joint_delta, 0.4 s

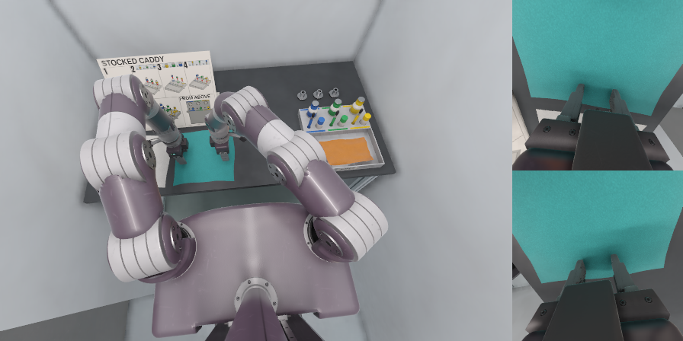R joints -33 77 3 68 0 32 -56, 470 81 15, 0 0 -100, 100 0 0, 49. L joints 10 59 25 77 0 18 -100, 472 261 15, 0 0 -100, -100 1 0, 49. Torso joints 801. Base. Head -6 66. Camera 3 -4 854, 40 -4 -91, -10 -100 0

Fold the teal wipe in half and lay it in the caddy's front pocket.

R500504500496500499500500 L500503500497500499500500 B500500500
